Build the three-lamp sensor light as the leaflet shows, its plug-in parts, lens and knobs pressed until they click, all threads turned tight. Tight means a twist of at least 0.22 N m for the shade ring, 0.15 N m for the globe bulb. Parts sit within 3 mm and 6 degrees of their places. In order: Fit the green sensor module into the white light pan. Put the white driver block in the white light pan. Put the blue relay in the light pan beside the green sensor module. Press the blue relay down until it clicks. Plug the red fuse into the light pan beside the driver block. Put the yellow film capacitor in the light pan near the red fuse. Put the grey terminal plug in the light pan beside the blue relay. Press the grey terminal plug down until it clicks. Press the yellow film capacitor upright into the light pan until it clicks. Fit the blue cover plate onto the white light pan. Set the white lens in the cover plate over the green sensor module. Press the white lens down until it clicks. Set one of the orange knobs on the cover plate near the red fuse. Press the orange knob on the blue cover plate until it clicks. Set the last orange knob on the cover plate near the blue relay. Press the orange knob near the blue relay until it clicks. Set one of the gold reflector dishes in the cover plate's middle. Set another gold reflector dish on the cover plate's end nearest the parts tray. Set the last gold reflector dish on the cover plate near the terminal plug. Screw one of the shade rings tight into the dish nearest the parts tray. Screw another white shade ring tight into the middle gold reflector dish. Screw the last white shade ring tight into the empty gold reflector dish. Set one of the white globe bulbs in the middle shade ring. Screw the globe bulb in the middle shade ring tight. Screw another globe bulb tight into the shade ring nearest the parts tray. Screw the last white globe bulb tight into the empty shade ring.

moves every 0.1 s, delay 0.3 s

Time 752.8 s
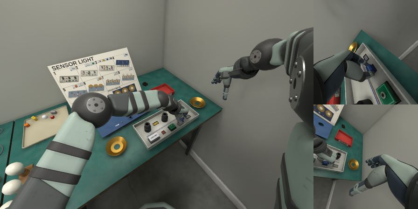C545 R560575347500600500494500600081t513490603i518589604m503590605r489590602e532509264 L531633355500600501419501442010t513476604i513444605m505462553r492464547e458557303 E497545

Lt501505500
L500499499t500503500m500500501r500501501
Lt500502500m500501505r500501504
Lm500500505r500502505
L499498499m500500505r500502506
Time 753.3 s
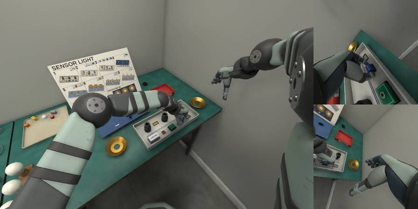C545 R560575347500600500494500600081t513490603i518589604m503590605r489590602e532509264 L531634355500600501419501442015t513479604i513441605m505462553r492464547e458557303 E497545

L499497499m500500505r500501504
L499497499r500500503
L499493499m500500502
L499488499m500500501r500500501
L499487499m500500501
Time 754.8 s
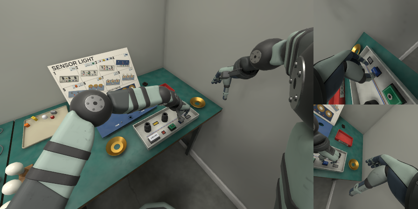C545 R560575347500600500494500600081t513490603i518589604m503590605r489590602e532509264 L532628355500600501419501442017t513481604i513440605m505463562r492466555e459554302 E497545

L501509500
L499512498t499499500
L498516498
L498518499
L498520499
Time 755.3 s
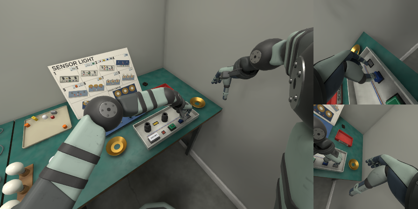C545 R560575347500600500494500600081t513490603i518589604m503590605r489590602e532509265 L536631359500600500419500442018t513482604i513440605m505463562r492466555e465559302 E497545

L499520499t499499501
L499518499
L499508498t498499501
L499499498t498499502
L499497499
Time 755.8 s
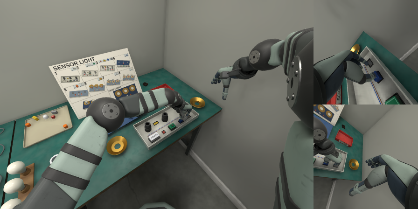C545 R560575348500600500494500600081t513490603i518589604m503590605r489590602e533509267 L537631360500600500419500442017t514482604i513440605m505463562r492466555e466560303 E497545

hold
L498498498
hold
Lt500500499
hold
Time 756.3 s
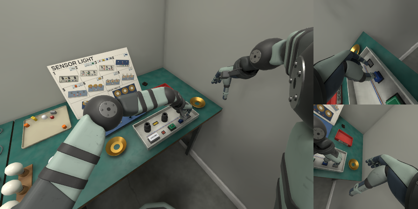C545 R560575347499600500494500600081t513490603i518589604m503590605r489590602e532509264 L536630358499600500419499442017t512481606i513440605m505463562r492466555e465558301 E497545

L496493499500499500500t501498499i500502500
L490482498500496500500t501493499i500503500
L477478496500494500500t502477493i502519495m500500498r500500498
L461483493500492499500t501500500i499500500m500500501r500501500e461480501
L450489492500491499500t500506501i499497501m500500501r500500501e452483500
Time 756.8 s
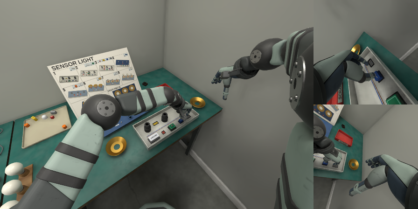C545 R560575347499600500494500600081t513490603i518589604m503590605r489590602e532509264 L535629358500600500419500441015t512480605i513441605m505463562r492466555e464557301 E497545

L446490492500490500500m500500501r500500501e452485497
L446492491500490501500
L448493491500490500500
L448495492500490500500
L447496492499491500500
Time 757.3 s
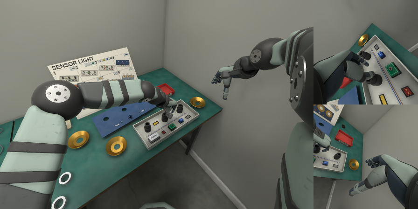C545 R560575347500600500494500600081t513490603i518589604m503590605r489590602e532509264 L513621355500600500430500429011t513477604i513443605m505463563r492466556e445547300 E497545

L446498492499491500500
L446499491500490500500e459499484
L446500491500490501500e461501483
L447500492500491501500
L447501492500490500500
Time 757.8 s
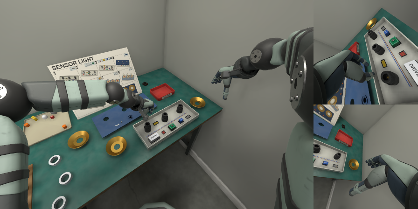C545 R560575347500600500494500600081t513490603i518589604m503590605r489590602e532509264 L485619351501600500443500417013t513478604i512443605m505463562r492466555e422541294 E497545

L447500493500490500500
L447500494499490500500
L448500496499491500500
L447500499500491501500e474510478
L446500501500490501500e476512479
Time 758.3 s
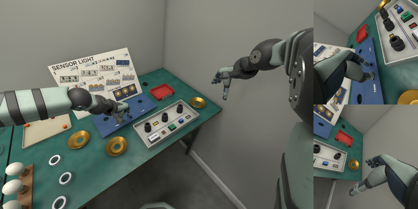C545 R560575347500600500494500600081t513490603i518589604m503590605r489590602e533509264 L457620347500600500459501409013t513478604i512443605m505463562r492466555e402542282 E497545

L447500503500490500500
L448500505500490500500
L448500506500490501500
L448500508500490501500
L448500509500490501500
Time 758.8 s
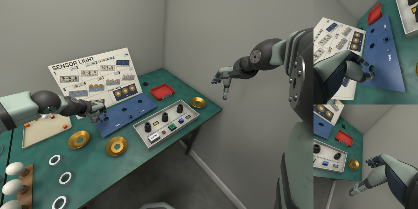C545 R560575347500600500494500600081t513490603i518589604m503590605r489590602e533509265 L429620348501600500476500403013t513478604i512443605m505463562r492466555e388547270 E497545

L449500508500491500500
L449500508500491500500
L449501508501490501500
L449503508500490501500e499509504
L449504508500490500500
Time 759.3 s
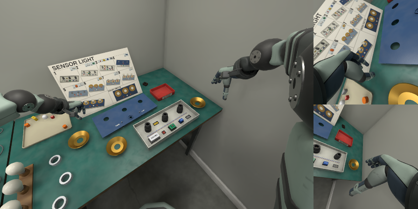C545 R560575347500600500494500600081t513490603i518589604m503590605r489590602e533509265 L401621352501600500494500400013t513478604i512443605m505463562r492466555e383550264 E497545

L448506508500490500500
L449507508500490501500
L451507508500491501500
L452508508501491501500
L460510506501492501500
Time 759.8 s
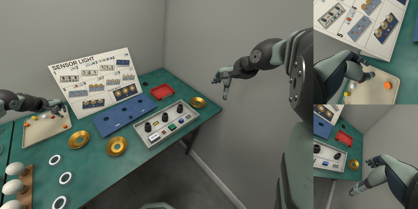C545 R560575347500600500494500600081t513490603i518589604m503590605r489590602e533509265 L373623357501600499512499401013t513478604i512443605m505463562r492466555e383554266 E497545

L471513504500493501500
L484511502500495501500
L494505500501497500500
L500499499501499500500
hold
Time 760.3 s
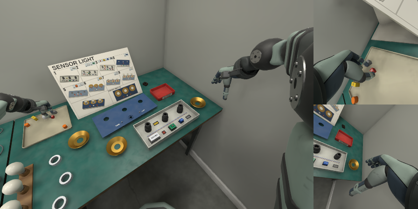C545 R561575347500600500494500600081t513490603i518589604m503590605r489590602e533509264 L353629361500600499525499403013t513478604i512443605m505463562r492466555e387561275 E497545

L501499499
hold
hold
L501500499500502500500
L501503499500504500500
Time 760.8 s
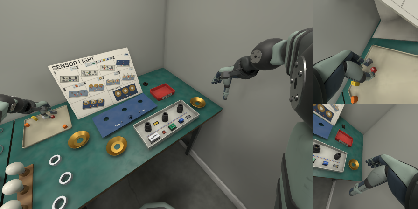C545 R561575347500600500494500600081t513490603i518589604m503590605r489590602e533509265 L351630361500600500527500404013t513478604i512443605m505463562r492466555e387563276 E497545

L501507499500504500500
L501508499
L502505499
hold
hold
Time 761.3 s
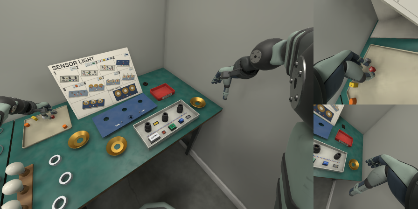C545 R560575347500600500494500600081t513490603i518589604m503590605r489590602e533509264 L351633362500600500523500403013t513478604i512443605m505463562r492466555e388564277 E497545

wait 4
L502498499
hold
L502498499
hold
hold
Lt500496500i500503500
Lt500495500i501505500
Lt500495500
Lt500495500i501505500
